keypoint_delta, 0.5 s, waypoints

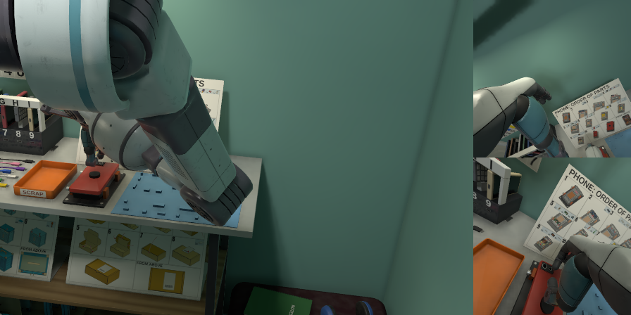R -342 647 1305, 0 100 0, 21 0 98, 10, tips 24 37 133, 26 80 136, 9 55 93. L -343 198 1368, 0 100 0, -2 0 -100, 119, tips 22 14 152, 30 -130 154, 6 -130 154. Camera 707, 3 42 91, 100 -7 0

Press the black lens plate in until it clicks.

R500455500496499480505499518t499485502i498514501m500500500 L500500500
